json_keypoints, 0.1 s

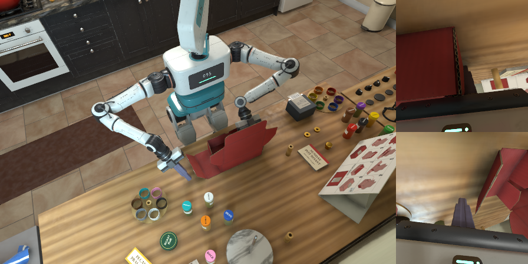R 481 -300 33, 49 35 -80, 3 91 42, 0. L 497 103 23, 77 -3 -63, 4 100 -1, 9. Base. Camera 1053 -449 1166, -56 22 -80, 46 89 -7
{"right": {"points": [422.0, -342.3, 129.2, 480.4, -309.3, 29.2, 481.0, -291.1, 37.5]}, "left": {"points": [404.1, 107.2, 99.2, 497.4, 118.0, 23.0, 496.3, 88.8, 23.2]}, "base": [0.0, 0.0, 0.000]}

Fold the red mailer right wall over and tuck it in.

{"right": {"points": [422.9, -331.0, 122.4, 481.2, -298.9, 22.0, 482.0, -280.0, 30.6]}, "left": {"points": [402.9, 109.4, 85.5, 498.7, 119.5, 12.7, 497.9, 92.5, 12.8]}}
